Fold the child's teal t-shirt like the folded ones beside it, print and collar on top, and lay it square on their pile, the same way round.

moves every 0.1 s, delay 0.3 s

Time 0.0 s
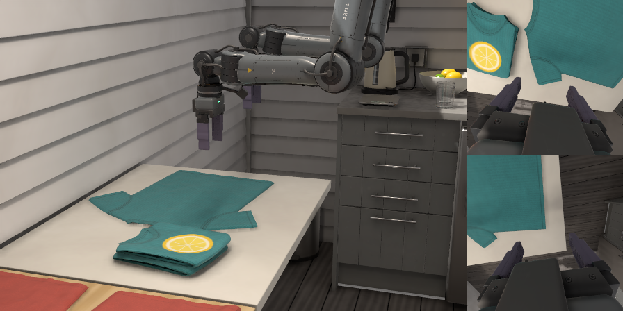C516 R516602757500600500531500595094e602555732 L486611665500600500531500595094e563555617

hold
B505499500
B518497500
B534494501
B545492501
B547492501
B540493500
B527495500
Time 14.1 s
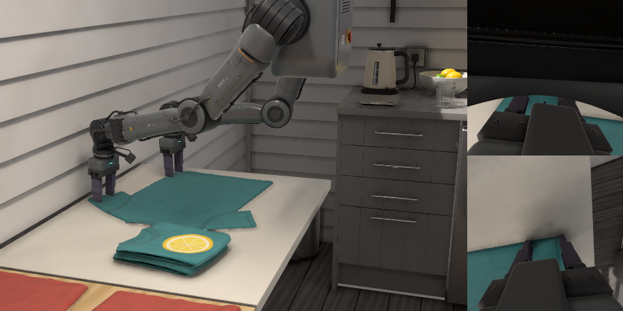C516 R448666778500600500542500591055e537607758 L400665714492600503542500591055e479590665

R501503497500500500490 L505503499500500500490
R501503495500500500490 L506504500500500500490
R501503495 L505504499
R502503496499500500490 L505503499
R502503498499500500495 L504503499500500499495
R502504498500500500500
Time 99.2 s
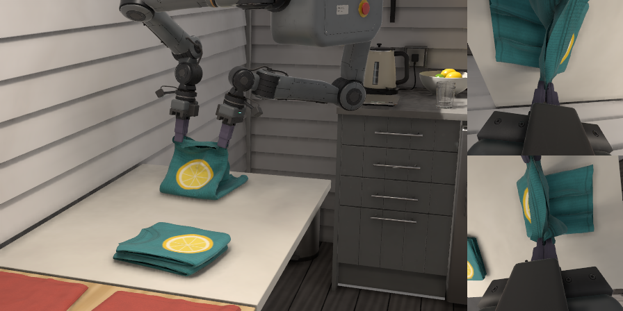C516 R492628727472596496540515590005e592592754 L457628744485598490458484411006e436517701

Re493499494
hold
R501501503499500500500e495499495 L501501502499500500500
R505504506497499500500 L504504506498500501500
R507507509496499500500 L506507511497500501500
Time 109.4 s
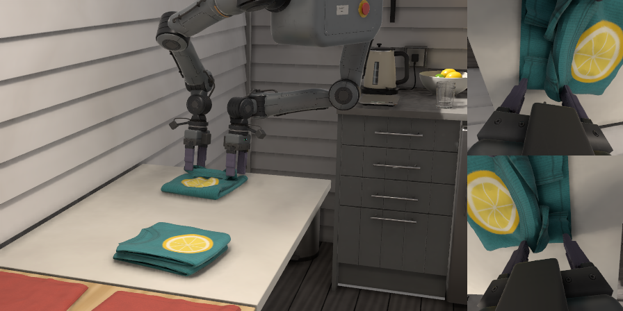C516 R502657746495599488544513589070e589592754 L467657763494599488456487411070e452538718

R499498500506500496500 L500498499507500496500
hold
hold
hold
hold
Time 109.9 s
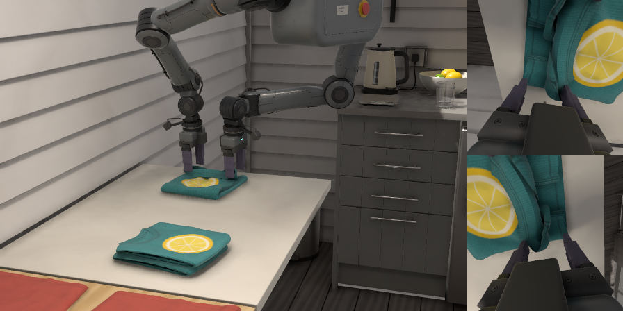C516 R502656746503600506544493589070e584591757 L466656763503600506456507411070e444536707

R500499499
hold
hold
hold
hold
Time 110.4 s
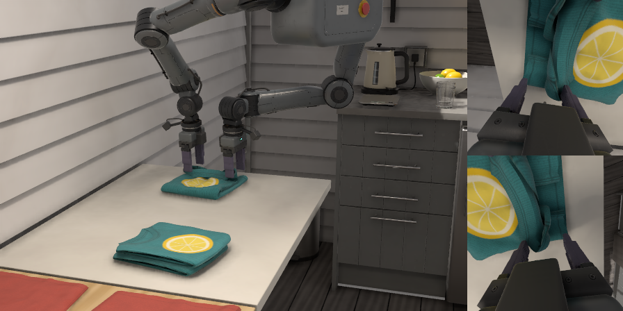C516 R502656746503600506544493589070e584591757 L467656763503600506456507411070e444536707

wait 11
R499497499501500500524 L499496498501500500524
R498493498502500499500 L499493496502500499500
R496493496502500499500 L498493495502500499500
R496496495502500499500 L498495494502500499500
R496499495503500499500 L498498494502500499500
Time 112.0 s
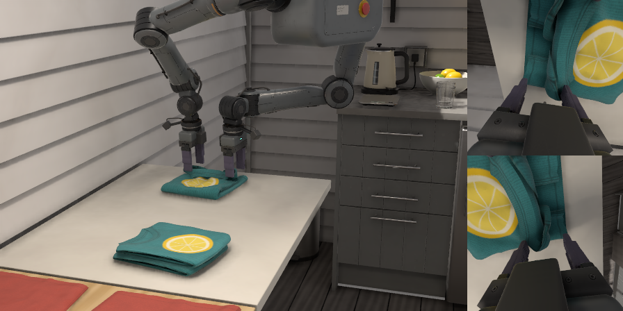C516 R502654746504600507544492589073e584591757 L467654762504600508456509411070e443535705

R495501494503500499500 L498501493502500499500
R495502494502500499500 L497503492502500499500
R496504495501500499500 L498504493502500499500
R497505496 L499506495
R497507498 L500507497
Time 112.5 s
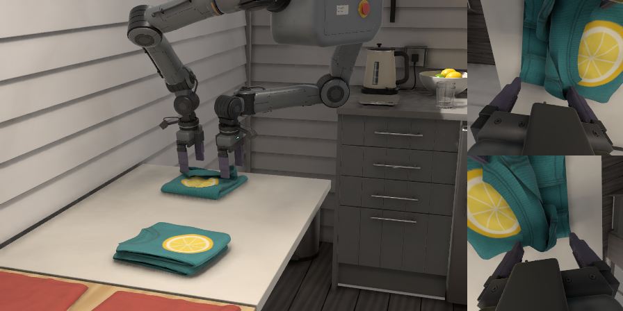C516 R499654743506599512544487589094e579590757 L465654758506599511456513411094e440534700

R498508499 L500508498
R499508500 L501508499
R500507500 L501508499
R500507501 L500507500
R500506501 L500506501
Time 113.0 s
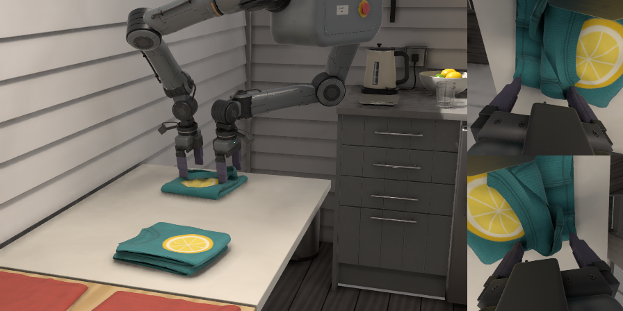C516 R498658741506599512544486589094e577589758 L465657757506599513456514411094e440537698

R501505501 L501505501
R501503501 L501503501
hold
hold
hold
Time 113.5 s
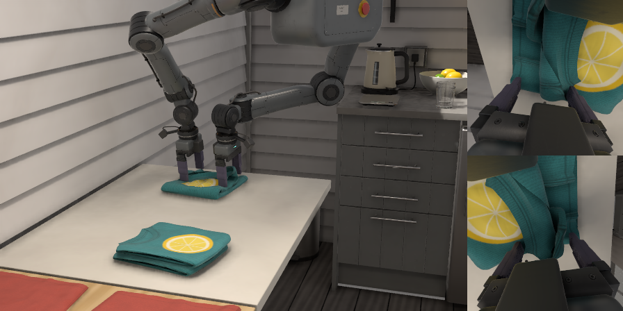C516 R498660742506599512544486589094e576589759 L466660757506599512456514411094e441539699

hold
R502500504 L502500504
R504500508 L504500509
R506500511 L506499511
R506499511 L506499511
R505499510 L505499510
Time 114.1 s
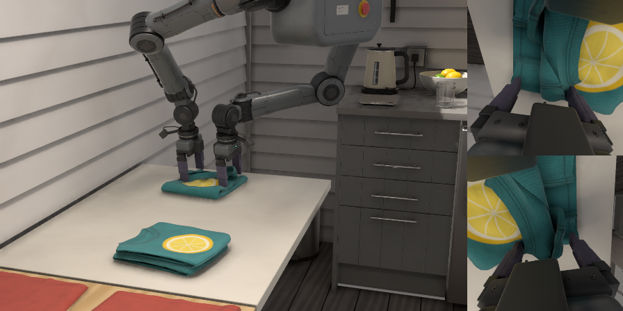C516 R498660743506599512544486589094e577589760 L466660759506599512456514411094e442539701

R505500510 L505499510
R505500511 L506499511e505499510
R505499510 L505500511e506499512
R506499510 L505500511
R505500510 L505499510
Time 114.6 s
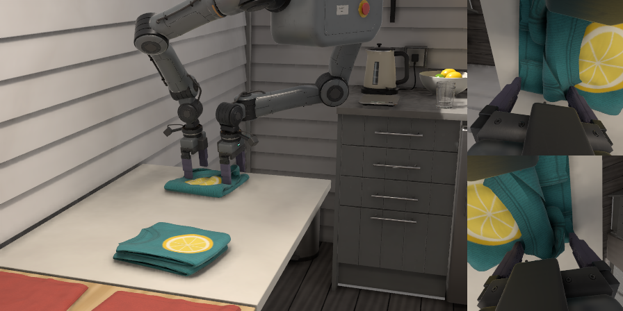C516 R501660749506599512544487589094e581590762 L469660764506599512456514411094e445540705

R505499510 L506499510
R504499510 L505499509
R503500506 L503500506
hold
hold
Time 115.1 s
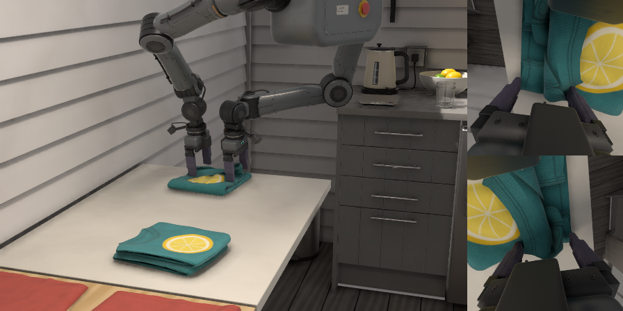C516 R504660755506599512544486589094e585590763 L472660770506599513456514411094e448540710

L500500499
hold
hold
hold
hold
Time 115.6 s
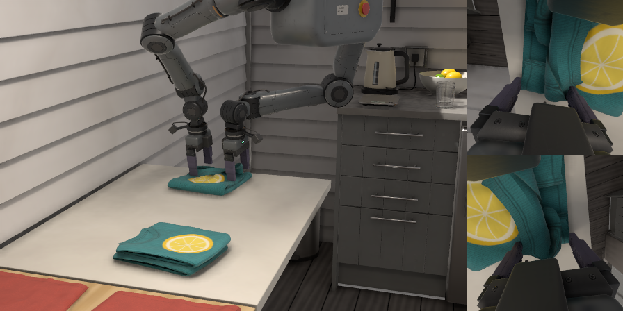C516 R504660755506599512544486589094e585591763 L472660770506599513456514411094e448540711

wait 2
R500494500 L500494500
R500488500 L500488500
R500484499 L499484500499500500500
R499482499499500500500 L499482499
R499484499 L500483499
R499487499 L500487499499500501500
R501492500500500500500 L500492500
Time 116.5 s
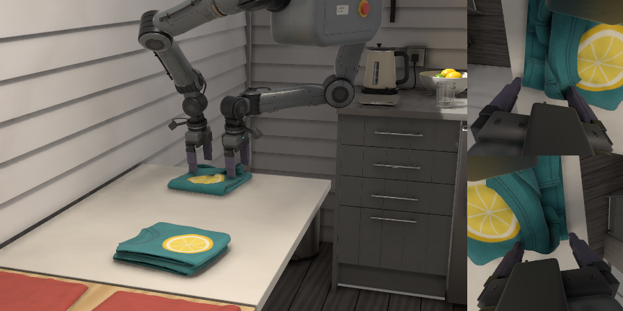C516 R504654755506599512544487589094e586591758 L472654770506599512456513411094e445536710

L501497501
hold
hold
hold
hold
